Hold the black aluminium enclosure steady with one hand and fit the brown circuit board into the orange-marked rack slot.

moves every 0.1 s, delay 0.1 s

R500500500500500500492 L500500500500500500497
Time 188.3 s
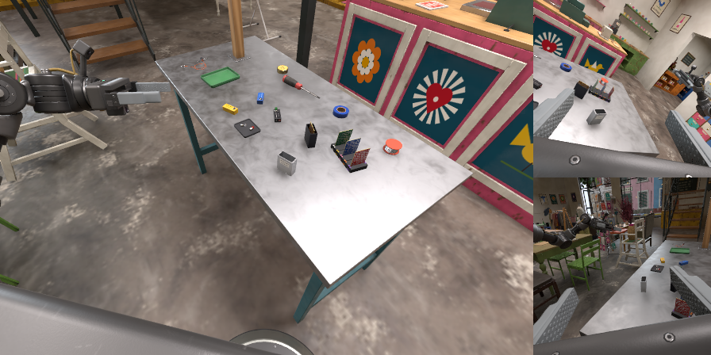C550 R604563314410507544542486590110e659584222 L448572375598507517519465408110e371591304

R493505511497503499500 L511508504501500501500
R482514529493508497485 L528520511503501504496
R474520542491511495500 L540529517504502505500
R472523546490512494492 L544533520504502506497
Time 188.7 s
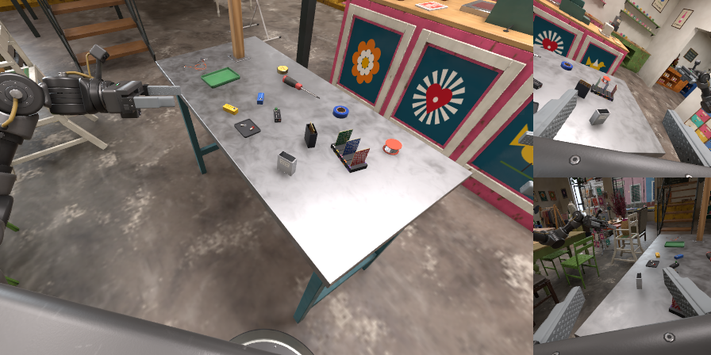C550 R598568324415514550550491586095e659584229 L458579379598511516519469407103e377593310

R472522545489513494500e494510545 L544533519505501506500
R471522544489513494493 L543531518505501506496
R472521544490513494500 L543530517505501505500
R472522544490513494492 L543532518504501505497
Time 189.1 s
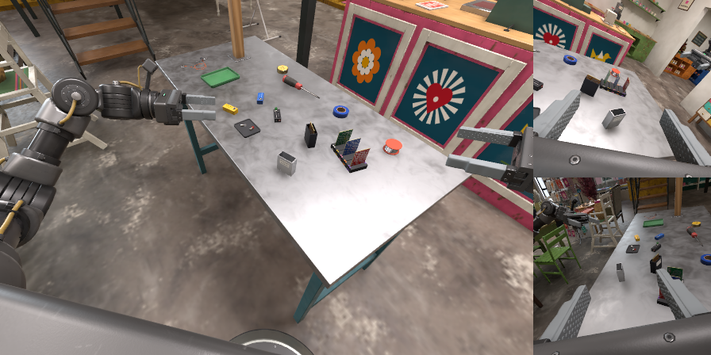C550 R586578342426529561563499577080e655588249 L476592387597517515519477404096e389596319

R472523544489513494500 L544533519504502506500
R472522544489513494493 L543532519505502506496
R472522544489514494500 L544532518505501506500
R472522543490514494492 L544532518505501506497
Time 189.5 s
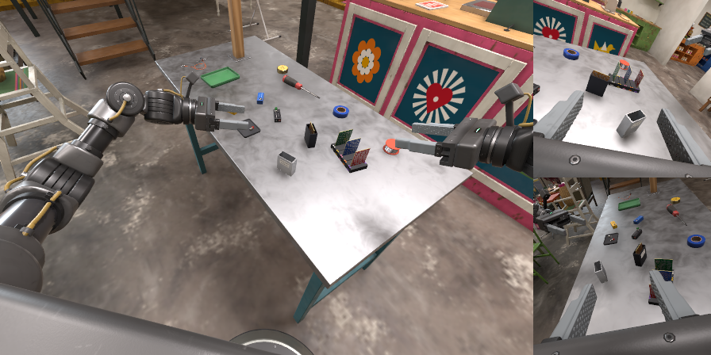C550 R575587360441544567576504565065e645590272 L494605394596524513517485403089e403597328

R472522543490513494500 L544532518505501506500
R472522543489513494492e466486552 L543532518505501506497
R472522543489513494500e463480551 L544532518504501506500
R473521542489513494493e461479547 L543531519504501506496
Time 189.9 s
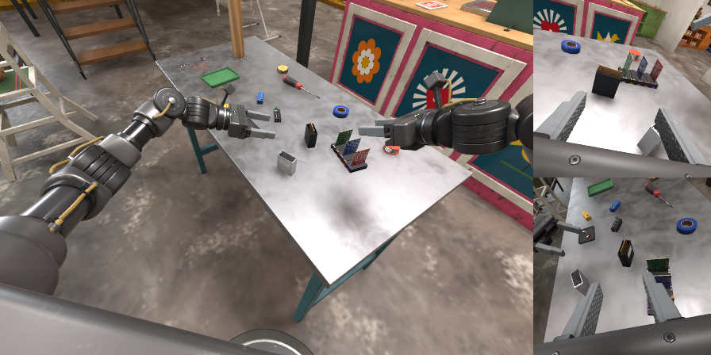C550 R563596377457559569587506549049e631585293 L512618402594531513516492402083e421594336

R472521541490513494500e456479545 L543532519505501506500
R472521541490513494492 L544532518505501506500
R472522541490513494500 L533524514504500505500
R472521541489513494493 L516511508
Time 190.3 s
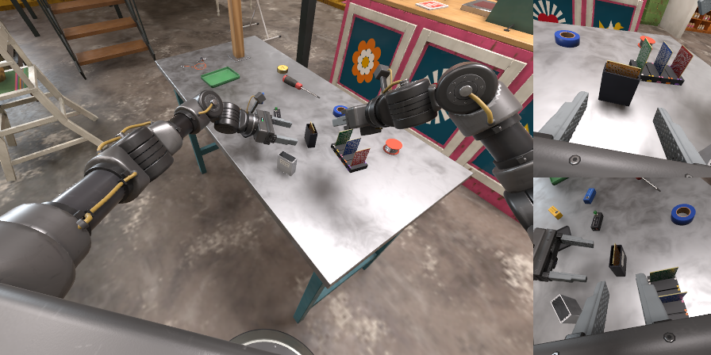C550 R552605395474571565594505532034e611577310 L529630409592537513514500401079e444587342

R473520539490513494500
R471519538490512494500
R478516530492510495500
R489508516496506497500
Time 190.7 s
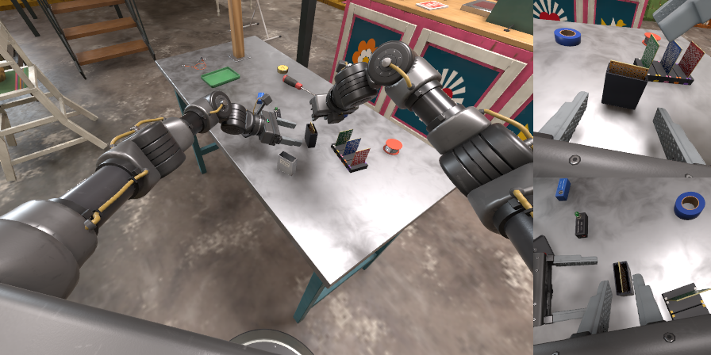C550 R542613410489582557599501517027e585567321 L530631410592537513514500401079e447586342

hold
hold
hold
hold
